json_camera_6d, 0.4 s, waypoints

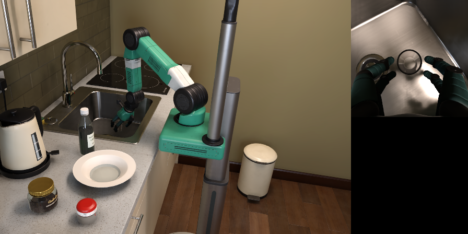R -315 47 1826, -43 60 67, 64 -33 70, 64, tips 19 -40 147, 18 40 147, -18 40 146, -18 -40 146. Camera 953, 7 -88 -47
{"arm": {"position": [-0.315, 0.047, 1.826], "rotation": [-0.641, -0.728, 0.244, 0.636, -0.326, 0.699], "gripper": 0.064, "thumb": [0.019, -0.040, 0.147], "index": [0.018, 0.040, 0.147], "middle": [-0.018, 0.040, 0.146], "ring": [-0.018, -0.040, 0.146]}}

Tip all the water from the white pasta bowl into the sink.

{"arm": {"position": [-0.309, -0.002, 1.783], "rotation": [-0.691, -0.703, 0.164, 0.554, -0.371, 0.745], "gripper": 0.041, "thumb": [0.019, -0.027, 0.147], "index": [0.018, 0.028, 0.147], "middle": [-0.018, 0.028, 0.146], "ring": [-0.018, -0.028, 0.146]}}
